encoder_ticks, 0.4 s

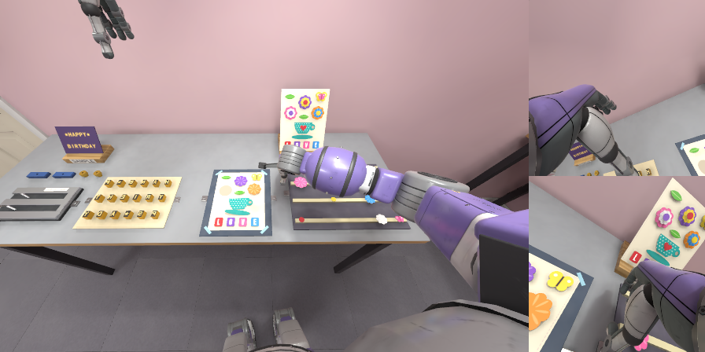R joints 53 38 -68 95 18 -73 78, 499 -171 54, 0 0 -100, 95 -32 0, 34, tips 15 14 110, 15 81 111, 6 44 74, -10 40 66. L joints 99 34 -49 85 58 -103 36, 552 182 492, 0 0 -100, -100 0 0, 96, tips 15 12 123, 21 -106 124, 4 -106 125, -13 -107 122. Torso joints 532. Base. Head -11 52. Camera 87 -15 595, 61 -12 -78, -20 -98 0
2651,2477,1270,3125,2254,1213,2937,34,15,14,110,15,81,111,6,44,74,-10,40,66,3180,2430,1487,3011,2706,878,2463,96,15,12,123,21,-106,124,4,-106,125,-13,-107,122,532,0,0,2048,1919,2634

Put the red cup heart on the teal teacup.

2599,2541,1303,3136,2232,1189,3033,35,15,13,110,15,81,111,6,44,74,-10,40,66,3181,2430,1487,3011,2705,877,2463,96,15,12,123,21,-106,124,4,-106,125,-13,-107,122,532,0,0,2048,1919,2634
